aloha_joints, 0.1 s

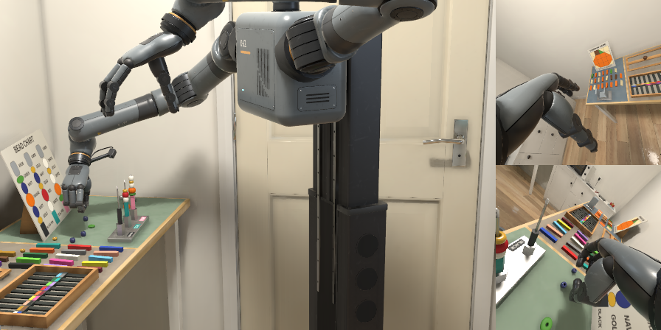R joints 12 60 -19 70 106 -65 -83, 488 -453 75, 1 7 -100, 45 89 7, 12, tips 17 26 107, 26 66 109, 6 44 75, -13 40 66. L joints 81 118 -68 128 -88 56 -143, 464 274 471, 6 -1 -100, -100 0 -6, 96, tips 17 13 122, 29 -106 123, 6 -107 125, -18 -107 121. Torso joints 803. Base. Camera 723 1416 639, -36 -90 -23, -93 38 -2
[1.413, 2.052, -1.181, 2.232, -1.529, 0.984, -2.500, 1.00, 0.017, 0.013, 0.122, 0.029, -0.106, 0.123, 0.006, -0.107, 0.125, -0.018, -0.107, 0.121, 0.203, 1.045, -0.334, 1.217, 1.856, -1.143, -1.447, 0.13, 0.017, 0.026, 0.107, 0.026, 0.066, 0.109, 0.006, 0.044, 0.075, -0.013, 0.040, 0.066, 0.803, 0.000, 0.000, 0.000]

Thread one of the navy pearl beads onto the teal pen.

[1.413, 2.057, -1.182, 2.234, -1.525, 0.983, -2.503, 1.00, 0.017, 0.013, 0.122, 0.029, -0.106, 0.123, 0.006, -0.107, 0.125, -0.018, -0.107, 0.121, 0.311, 0.953, -0.376, 1.035, 1.817, -1.198, -1.572, 0.13, 0.017, 0.026, 0.107, 0.026, 0.066, 0.108, 0.006, 0.044, 0.074, -0.013, 0.040, 0.067, 0.803, 0.000, 0.000, 0.000]
